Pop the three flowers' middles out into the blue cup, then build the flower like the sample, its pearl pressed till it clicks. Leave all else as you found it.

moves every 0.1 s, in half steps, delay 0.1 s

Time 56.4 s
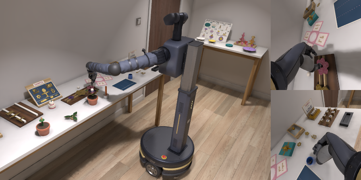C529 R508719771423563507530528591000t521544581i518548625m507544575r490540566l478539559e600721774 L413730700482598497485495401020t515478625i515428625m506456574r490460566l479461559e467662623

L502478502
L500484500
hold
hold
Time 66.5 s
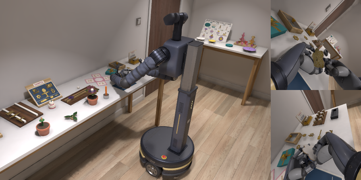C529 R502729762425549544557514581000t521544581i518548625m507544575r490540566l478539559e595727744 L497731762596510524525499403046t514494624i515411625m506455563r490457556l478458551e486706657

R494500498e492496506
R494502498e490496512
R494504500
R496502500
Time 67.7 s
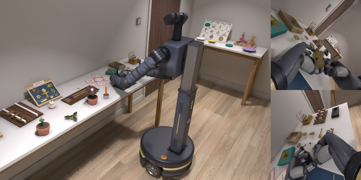C529 R500731762425549544557513581000t521544581i517547624m507544575r490540566l478539559e593726746 L497731762596511524525499403046t514494624i515412626m506455563r490457556l478458551e486706657

R528486506e528508480
R544474508500500500500e538508492
R556462513i500502501 Lt503477498
R564454515e546508498
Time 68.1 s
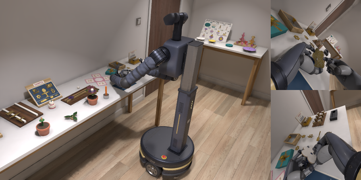C529 R506727763425549545557513581000t521544581i517546624m507544575r490540566l478539559e598728744 L497731762596510524525499403046t514495624i515412626m506455563r490457556l478458551e486706657

R566452515e548506485
R552460511e538504490 L500500500
R536472508
R518486506
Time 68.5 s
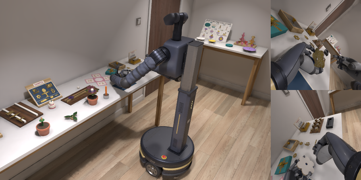C529 R520718766425549544557513581000t521544581i517548625m507544575r490540566l478539559e608729743 L497731762596511524525499403046t515494624i515411626m506455563r490457556l478458551e486706657

hold
R500500500
hold
L500496500
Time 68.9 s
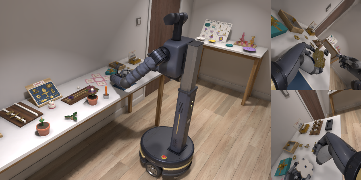C529 R522716767425549545557513581000t521544581i517548625m507544575r490540566l478539559e609729744 L497732762596511524525499403046t516494624i515411626m506455563r490457556l478458551e486706657

L500480500
L496460498t500478498
L484440488496498504500e470470466
L472428474490496510500e457454450
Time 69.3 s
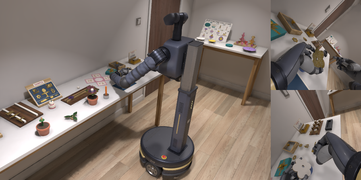C529 R522716767425549545557513581000t521544581i517548625m507544575r490540566l478539559e609729744 L496725761596511525525499403046t515494624i515411626m506455563r490457556l478458551e485705656

R500500498 L448428453480490520500e445430427
L431438437470484528500e441406413
L417448427464480532500
L413458423462480534500
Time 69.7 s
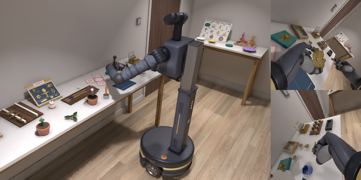C529 R522716767425549545557513581000t521544581i517548625m507544575r490540566l478539559e609729743 L483712750590532530535486407046t514494624i515411626m506455563r490457556l478458551e474689640

L411468423462480534500
L409480423462480534500
L409492423462480534500
L409500421462480534500e496442468
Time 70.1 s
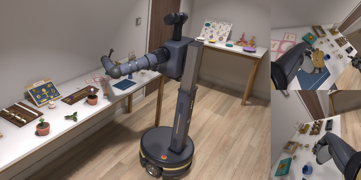C529 R522716767425549545557513581000t521544581i517548625m507544575r490540566l478539559e610729743 L462707733573562529555472421046t514494624i515411626m506455563r490457556l478458551e468669625

L409506423462480534500e498452476
L409510423462480534500e500464482
L411512425462482534500e500470488
L411514425462482534500
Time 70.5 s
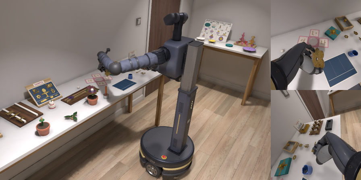C529 R522716767425549545557513581000t521544581i517548625m507544575r490540566l478539559e609729743 L441709715550585517574468440046t514494624i515411626m506455563r490457556l478458551e468659619

L411520427462480536500
L411528427460480536500
L415536429460480534500
L415542433462480534500
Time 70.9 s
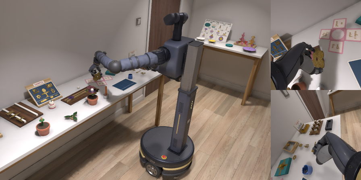C529 R522716767425549545557513581000t521544581i517548625m507544575r490540566l478539559e609729743 L420715697526597496589475462046t514494624i515411626m506455563r490457556l478458551e468655618

L417550435462480536500
L421556435460482534500
L427558441462482532500e490516540
L435554449468484530500
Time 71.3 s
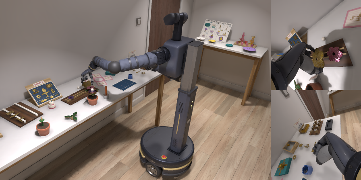C529 R522716767425549545557513581000t521544581i517548625m507544575r490540566l478539559e609729743 L401725681504595470598490481046t514494624i515411626m506455563r490457556l478458551e466658623

L450542463476488522500t502478498
L470530478484494514500
L488518490492498506500
hold
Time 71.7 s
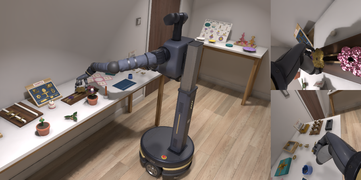C529 R522716767425549545557513581000t521544581i517548625m507544575r490540566l478539559e609729743 L391733673494589455599502490046t515494624i515411626m506455563r490457556l478458551e465662631

hold
hold
L502500502500500502500
L500502500
L500510500
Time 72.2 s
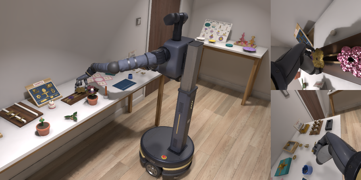C529 R522716767425549545557513581000t521544581i517548625m507544575r490540566l478539559e609729743 L391733673493589454599503490046t515494624i515411626m506455563r490457556l478458551e465662631

L502520500502498500500
L502522500
L500518500
L500514500
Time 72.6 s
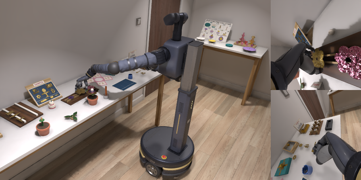C529 R522716767425549545557513581000t521544581i517548625m507544575r490540566l478539559e609729743 L391736673493589455600503491046t515494624i515411626m506455563r490457556l478458551e465664632

L500512500
L500508502
hold
hold
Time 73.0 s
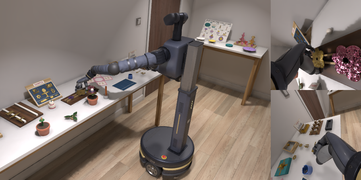C529 R522716767425549545557513581000t521544581i517548625m507544575r490540566l478539559e609729743 L391739673493589455600503491046t515494624i515411626m506455563r490457556l478458551e465665633

hold
Lt501489500i501511500
Lt499500500i500501500
Lt500501500i500499500
Lt500502500i500498500
Lt500503500i500497500
Lt500503500i500497500
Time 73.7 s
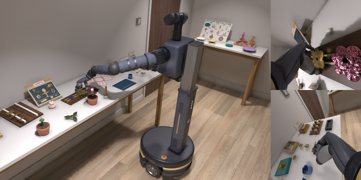C529 R522716767425549545557513581000t521544581i517548625m507544575r490540566l478539559e609729743 L391739673493589455600503491050t515497624i515409625m506455563r490457556l478458551e465665633

Lt500503500m500500501
Lm500501505r500502504l500501501
Lm500500506r500501504l501502505
Lm500500506r500502507l500501504
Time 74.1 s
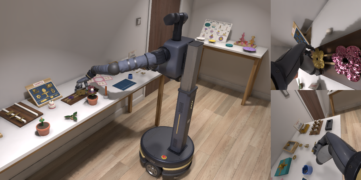C529 R522716767425549545557513581000t521544581i517548625m507544575r490540566l478539559e609729743 L391739673493589455600503491054t515500624i515406625m506456564r490458557l478459551e465665633

Lm500500506l501501506
Lm500501505r500501505
Lr500500502l501501504
L502490500r500500502l500500502
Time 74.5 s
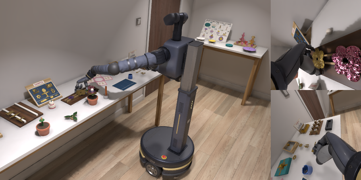C529 R522716767425549545557513581000t521544581i517548625m507544575r490540566l478539559e609729743 L391739673493589455600503491054t515500624i515406625m506456573r490460565l479461558e465665633

L502472500m500500501
L510452498502496500500
L524436494506492500500
L546430488516484502500
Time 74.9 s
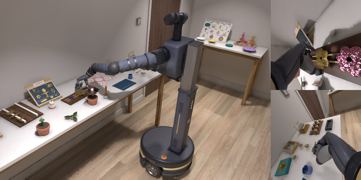C529 R522716767425549545557513581000t521544581i517548625m507544575r490540566l478539559e609729743 L393732673494590456600503493054t515500624i515406625m506457574r490460566l478461559e465663630

L570434483528472504500e519468430
L588440479534462504500e525468426
L596444477536460504500
L596448477534462504500
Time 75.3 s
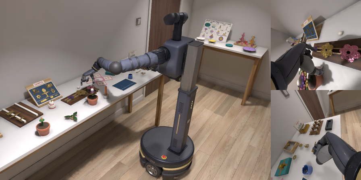C529 R522716767425549545557513581000t521544581i517548625m507544575r490540566l478539559e610729743 L409718670498597475599506516054t515500624i515406625m506457574r490460566l478461559e469656616

L590452479530464502500
L574462483524472502500
L550476489518480500500
L528488494510488498500
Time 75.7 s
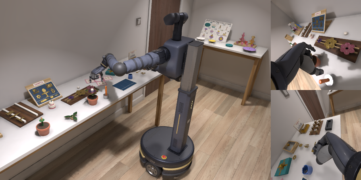C529 R522716767425549545557513581000t521544581i517548625m507544575r490540566l478539559e610729743 L426709667497600494593505538054t515500624i515406625m506457574r490460566l478461559e476652603

hold
hold
L500500502500500500500
hold
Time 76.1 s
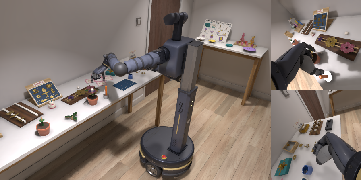C529 R522716767425549545557513581000t521544581i517548625m507544575r490540566l478539559e610729743 L429707666498600499590502543054t515500624i515406625m506457574r490460566l478461559e478652601

hold
R500496500 L500496500
R500484500e500484500 L500484500e500480500
R500466500e500466502 L500466500e500462500
R500454500e498458500 L500452500e500456500
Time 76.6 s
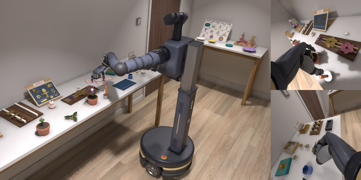C529 R522714767425549545557513581000t521544581i517548625m507544575r490540566l478539559e609728743 L429705666498600499590502543054t515500624i515406625m506457574r490460566l478461559e478650601

R502448500e494458498 L502448500e500458498
R502452500e496460498 L500452500e500458498
R500462500e500460500 L500462500e500460500
R500468500e504460500 L500468500e500462500
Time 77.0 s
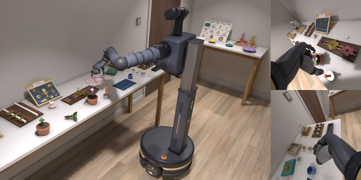C529 R522704767425549545557513581000t521544581i517548625m507544575r490540566l478539559e608718743 L429696666498600499590503543054t515500624i515406625m506457574r490460566l478461559e478640601

R500478500e508462502 L500478500e500466500
hold
hold
hold
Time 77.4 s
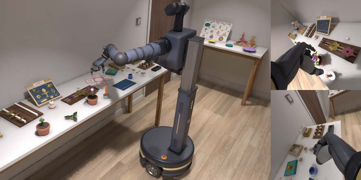C529 R522699767425549545557513581000t521544581i517548625m507544575r490540566l478539559e610711744 L429690666498600499590502543054t515500624i515406625m506457574r490460566l478461559e478634601

L500496500
hold
B500500501
B500500506
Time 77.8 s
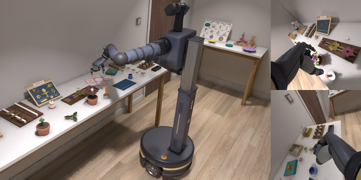C529 R522699767425549545557513581000t521544581i517548625m507544575r490540566l478539559e610711744 L429690666498600499590502543054t515500624i515406625m506457574r490460566l478461559e478634601

B500500513
R500498500 B500500521
L500500498 B500500529
B500500536
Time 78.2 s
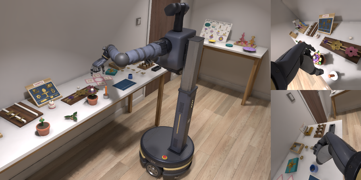C529 R519699764424549542554513583000t521544581i517548625m507544575r490540566l478539559e607711744 L430690661498600499589503546054t515500624i515406625m506457574r490460566l478461559e481634597

R500500498 B500500543
L500500498 B500500549
B500500555
L502500498 B500500560
